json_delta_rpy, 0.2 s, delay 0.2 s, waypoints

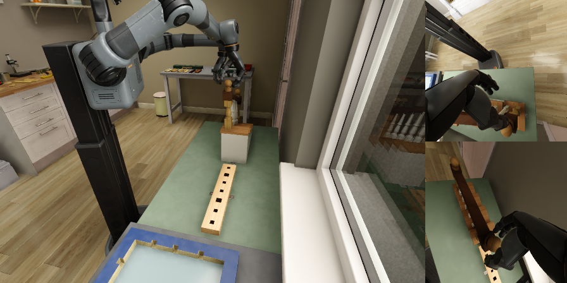R 544 54 439, -44 -18 -88, 86 18 -47, 54, tips 17 12 124, 27 82 125, 6 82 124, -13 40 67. L 568 422 363, 47 9 -88, 82 33 47, 63, tips 17 -7 123, 27 -86 124, 6 -87 124, -13 -40 67. Base. Camera 391 -958 703, 6 86 -50, 100 -8 -2

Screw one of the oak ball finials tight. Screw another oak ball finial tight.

{"right": {"position": {"x": 0.2, "y": 0.2, "z": -8.2}, "rotation": {"roll": 0.1, "pitch": -0.1, "yaw": 0.0}, "thumb": {"thumb_x": 0.3, "thumb_y": 0.1, "thumb_z": 0.0}, "index": {"index_x": -0.1, "index_y": 0.2, "index_z": 0.0}, "middle": {"middle_x": 0.0, "middle_y": -0.7, "middle_z": -0.7}, "ring": {"ring_x": -0.1, "ring_y": 0.3, "ring_z": -0.7}}, "left": {"position": {"x": 0.1, "y": -0.1, "z": 0.2}, "thumb": {"thumb_x": 0.4, "thumb_y": 0.9, "thumb_z": -0.7}, "index": {"index_x": 0.1, "index_y": 0.2, "index_z": 0.0}, "middle": {"middle_x": 0.0, "middle_y": -1.2, "middle_z": -0.4}, "ring": {"ring_x": 0.0, "ring_y": -0.3, "ring_z": 0.0}}}
